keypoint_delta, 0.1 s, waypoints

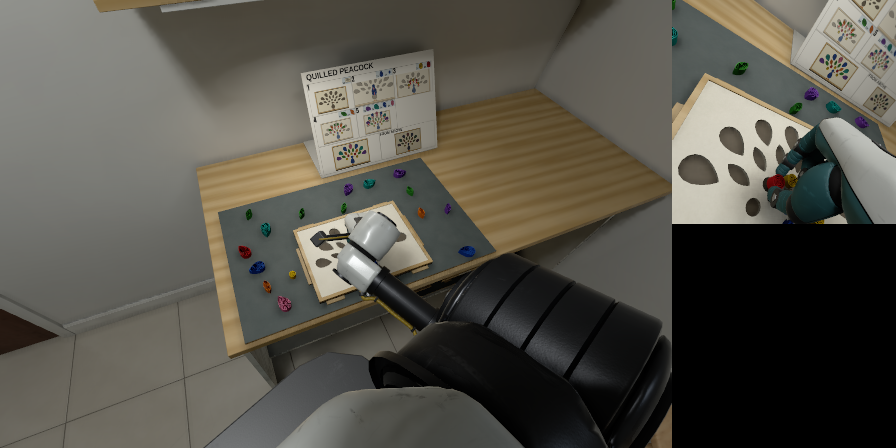R 48 657 427, 0 100 0, -11 0 99, 4, tips 15 33 124, 16 60 126, 7 44 69, -10 41 61, -22 40 55. Base. Head -40 52. Camera 700, 1 80 60, 100 -1 0

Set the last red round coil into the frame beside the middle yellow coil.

R499503501499499503500499495t501506498i501494498m500500500r500500501l501499501 B500500500 E502500
